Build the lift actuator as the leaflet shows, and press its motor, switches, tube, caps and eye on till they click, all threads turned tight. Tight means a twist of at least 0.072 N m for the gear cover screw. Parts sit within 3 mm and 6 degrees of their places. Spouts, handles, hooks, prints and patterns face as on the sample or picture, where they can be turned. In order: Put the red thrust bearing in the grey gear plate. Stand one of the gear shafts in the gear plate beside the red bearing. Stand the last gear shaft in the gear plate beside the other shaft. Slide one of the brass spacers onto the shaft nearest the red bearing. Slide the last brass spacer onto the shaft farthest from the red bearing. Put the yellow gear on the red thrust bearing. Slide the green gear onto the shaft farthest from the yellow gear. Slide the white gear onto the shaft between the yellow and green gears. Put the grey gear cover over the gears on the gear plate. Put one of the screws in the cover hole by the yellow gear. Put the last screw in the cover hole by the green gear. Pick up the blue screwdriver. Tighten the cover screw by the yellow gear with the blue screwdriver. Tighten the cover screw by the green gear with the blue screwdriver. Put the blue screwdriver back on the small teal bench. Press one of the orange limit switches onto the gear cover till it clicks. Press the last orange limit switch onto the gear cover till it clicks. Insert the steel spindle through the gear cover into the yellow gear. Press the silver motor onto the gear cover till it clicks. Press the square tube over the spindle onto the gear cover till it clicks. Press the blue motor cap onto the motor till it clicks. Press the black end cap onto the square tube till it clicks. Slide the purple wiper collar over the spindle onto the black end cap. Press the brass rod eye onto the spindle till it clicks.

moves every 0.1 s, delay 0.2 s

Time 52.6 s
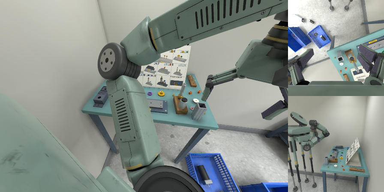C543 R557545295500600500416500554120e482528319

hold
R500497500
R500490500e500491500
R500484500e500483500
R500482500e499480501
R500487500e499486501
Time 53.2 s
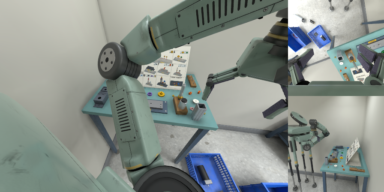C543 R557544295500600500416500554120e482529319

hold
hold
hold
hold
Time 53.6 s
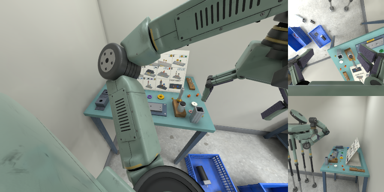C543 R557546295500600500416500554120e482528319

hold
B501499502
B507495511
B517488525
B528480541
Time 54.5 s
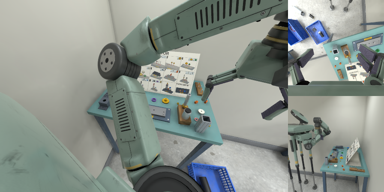C543 R557545295500600500416500554120e482528318

B545469567
B539473559
B532478549
B523484534
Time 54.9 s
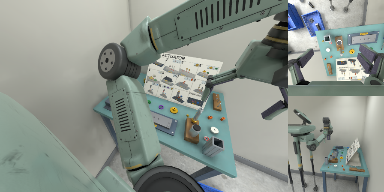C543 R557545295500600500416500554120e482528318

B512491518
R499499499
hold
hold
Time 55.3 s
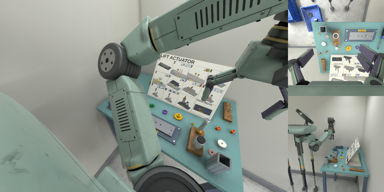C543 R557546295500600500416500554120e481528319

hold
hold
hold
R507508498500505500460
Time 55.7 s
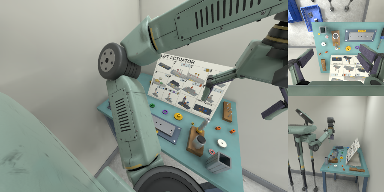C543 R557545295500600500416500554120e482528319

R514517495500511500460
R522528493500518500460
R526536491500523500460
R527542491500527500460e529523519
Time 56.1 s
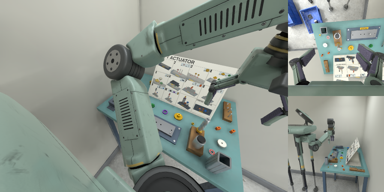C543 R561550294500600500422500562111e485530321

R525545492500526500460
R520547493500519500460
R515548495500510499460
R511550496e500515506
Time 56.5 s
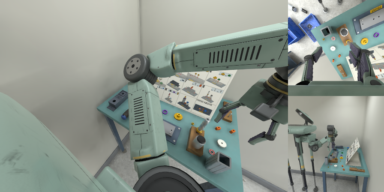C543 R571568290499600500449500586075e497539329

R507550498e492505501
R504551499e492508502
R502548500e496516505
R500542500e497517505
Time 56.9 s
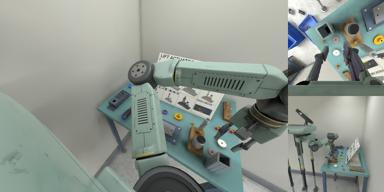C543 R576589289500600500454499589040e499546332

R499536500
R499528500
R500520500
R500511500500500500500
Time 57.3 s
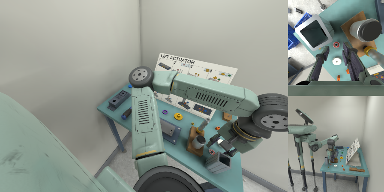C543 R576606289500600500454500589040e498553334

hold
hold
hold
hold
hold
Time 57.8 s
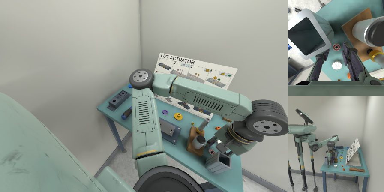C543 R576610289500600500454500589040e498555334

hold
R499504501
R499508501
R499510501
R500508500
R500505500
hold
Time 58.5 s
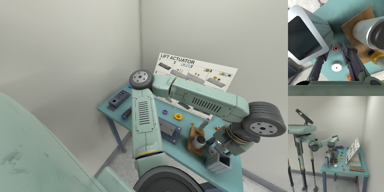C543 R575613289500600500454500589040e498556334

hold
hold
R499500500500500500460
hold
hold
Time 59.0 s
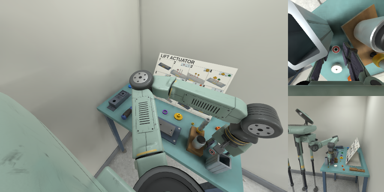C543 R575614289500600500454500589040e498557335

hold
hold
hold
hold
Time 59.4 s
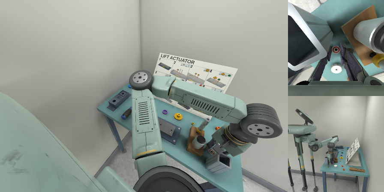C543 R575614289500600500454500589024e497557335

hold
hold
hold
R500489500
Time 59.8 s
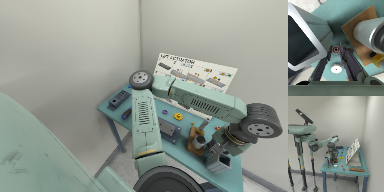C543 R575614289500600500454500589024e497557335

R500476500
R500462500
R500454500
R499448501
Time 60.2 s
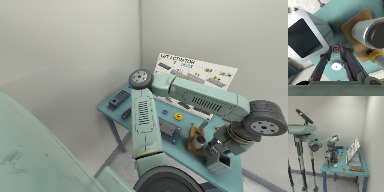C543 R575609289500600500454500589024e497555334

R496447503
R489450507
R480455512500499500500e479486491
R468468519500494500500e464494490
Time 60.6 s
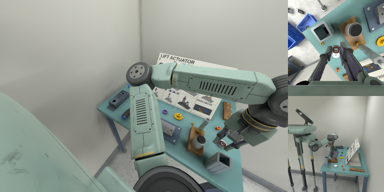C543 R575589289500600500454500589024e497547332

R459485524500489501500e448496484
R455502527500487501500e439500479
R455512527500488501500e440508478
R457518526500489500500e443509473
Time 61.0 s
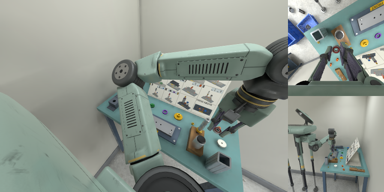C543 R563575296501600500447500585024e483543327

R458521526500490501500e444503466
R457521525500490501500e449501462
R457520525500490500500e455510465
R457521525500490500500e459508462
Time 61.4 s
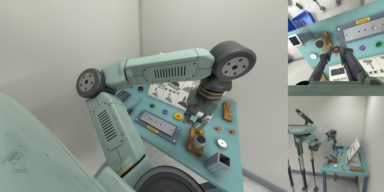C543 R544582308500600500434500575024e458546316

R457521526500490501500e463509463
R457520525501491501500e470514468
R459519524501491500500e475520473
R464518521501491501500e480512475
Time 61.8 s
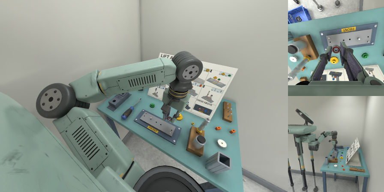C543 R526591318500600499424501565024e440550300

R470517518500493501500e486498475
R482516511500496501500e492495483
R491516506e495501492
R498510502
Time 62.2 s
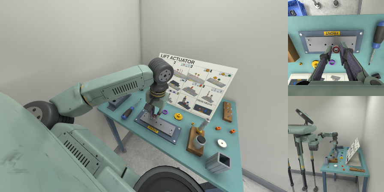C543 R511599327500600499417501555024e431555289

R500503500501500500500
hold
hold
hold
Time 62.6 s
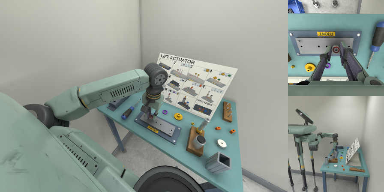C543 R509603329500600500416500554024e430555287

hold
R500500500
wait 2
R500501501
R499502502
R499504502
R499505501
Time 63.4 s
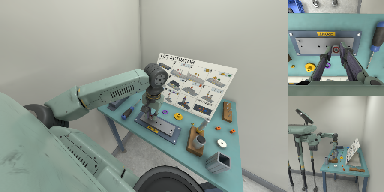C543 R509603329500600500416500554024e430555287

R500506500
R500506500
R500506500
R500505500
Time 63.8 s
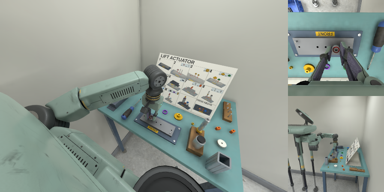C543 R509606329500600500416500554024e429556287

R500506500
R500506500
R500505500
hold
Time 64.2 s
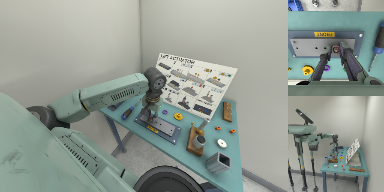C543 R509608329500600500416500554024e429557287

R500500500
hold
hold
hold
hold
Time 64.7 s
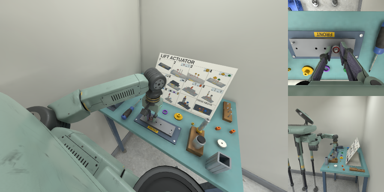C543 R509608329500600500416500554024e429558287

hold
R500500500500500500510
R500500500500500500509
hold
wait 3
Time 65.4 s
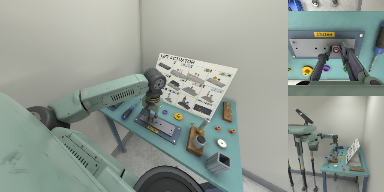C543 R509608329500600500416500554033e429558287

R500489500
R503478500
R515472499
R530475499
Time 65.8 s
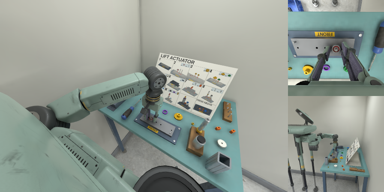C543 R509605329500600500416500554033e429557287

R544484499
R551493498e534478536
R555498497
R555498498
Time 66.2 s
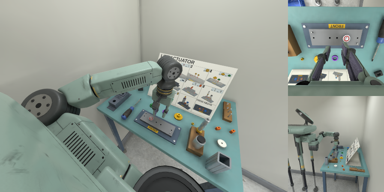C543 R523597329500600500416500554033e437549296

R554498499e544496539
R554499498e545504539
R555499498
R554499498
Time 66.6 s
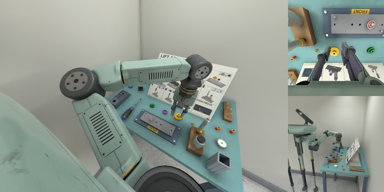C543 R545596328499600500416499554033e454543312

R555498498
R554498498e553508525
R555499498e555512523
R555499498e554505515
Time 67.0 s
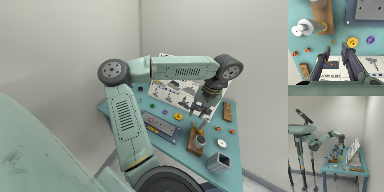C543 R568595327499600500416499554033e476541324

R555499498
R555498498
R555499499
R554498500
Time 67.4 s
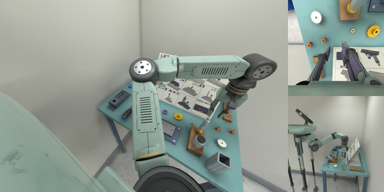C543 R591594326499600500416500554033e499544331

R548498510
R542500522500500499500
R533506527
R525512525
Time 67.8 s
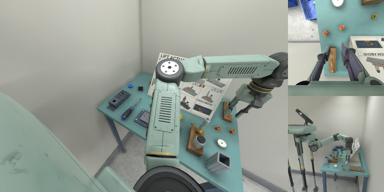C543 R613594328499600500416499554033e521544330

R514517517
R505517509
R500511503
R499504501
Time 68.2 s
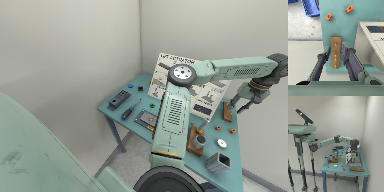C543 R622599336499600499416500554033e533548329

hold
hold
hold
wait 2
R501507499500500500487
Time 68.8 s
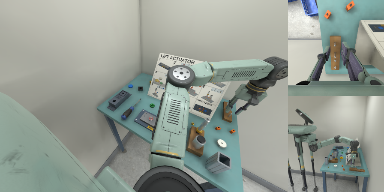C543 R622601336500600500416500554033e532550330

R502513498
R501516498
R500514499
R500509500
R500503500
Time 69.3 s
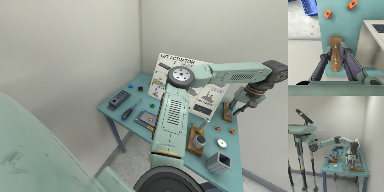C543 R622605335500600500416500554020e532551330

hold
hold
hold
R500500500500500500480
hold
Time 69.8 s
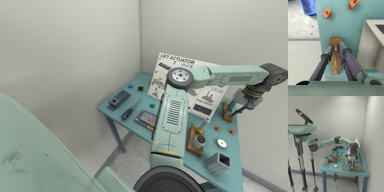C543 R622607335500600500416500554020e532552331

hold
hold
hold
hold
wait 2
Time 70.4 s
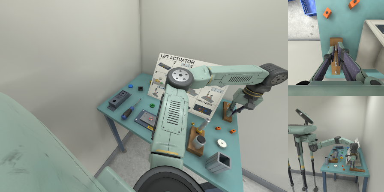C543 R622607335500600500416500554006e532552331

hold
hold
hold
hold
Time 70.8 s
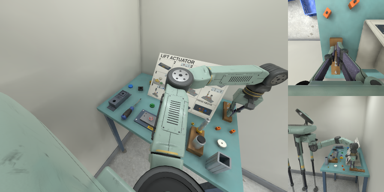C543 R622607335500600500416500554005e532552331

R500488500
R498476498
R490467491
R480469483
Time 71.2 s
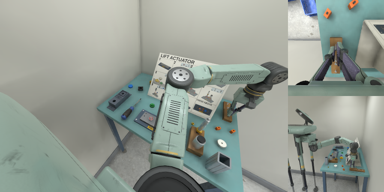C543 R622604335500600500416500554004e532552330

R468479475
R460493473e461487502
R452500482
R445502494
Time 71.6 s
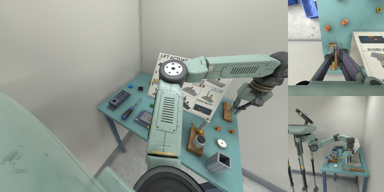C543 R612594327501600500416500554004e525545330

R443502500
R442502501
R443502500
R443502501
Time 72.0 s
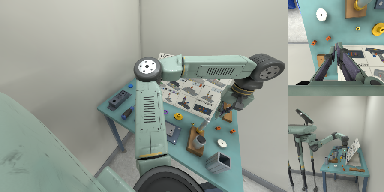C543 R590594324501600500416501554004e503543331

R443502501
R443502501
R442502501
R442502501
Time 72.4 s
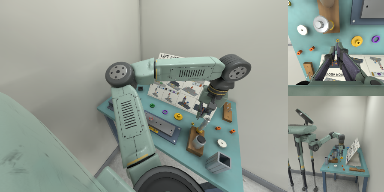C543 R567595325501600500416501554004e480545327

R442502501e447511470
R442502501
R442501501e451505459
R445502501e455499454
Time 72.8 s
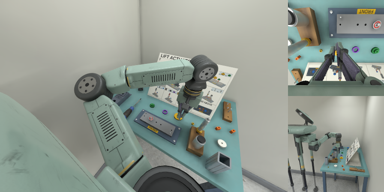C543 R543595325501600500416500554004e457550317

R451502500e463502458
R459505500
R475511501
R489516500
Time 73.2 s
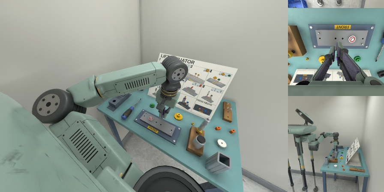C543 R521596326501600500416501554004e438553300

R498512500
hold
hold
hold
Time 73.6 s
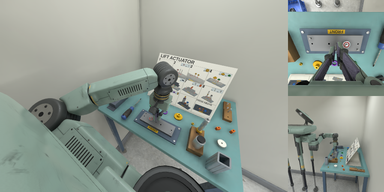C543 R517601326500600499416500554004e434557295

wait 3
R499501501
R499502502
R499504502501499500500
R500505501
R500505500500500500500
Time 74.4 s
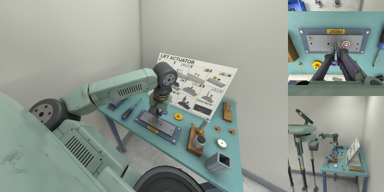C543 R517602326500600500416500554004e434558295

R500504500
R500505500
hold
R500500500
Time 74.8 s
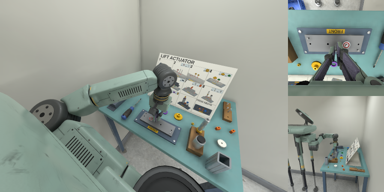C543 R517603326500600500415500553004e433559295

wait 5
R500503500
R500506500
R501508500
R501509500
R500508500
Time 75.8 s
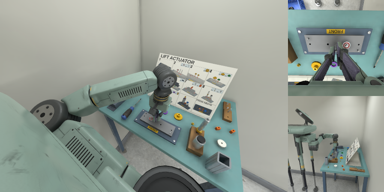C543 R517604326500600500415500553004e433559295

hold
hold
hold
R500506500
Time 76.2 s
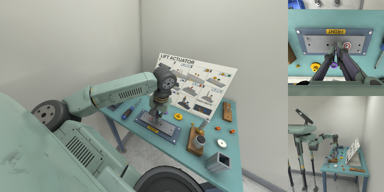C543 R517605326500600500415500553004e433560295

R500507500
R500508500
R500508500
hold
hold
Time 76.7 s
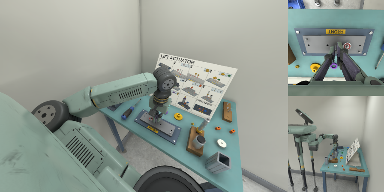C543 R517606326500600500415500553004e433560295

hold
R500503500500500500510
R500500500500500500507
hold
R500497500
hold
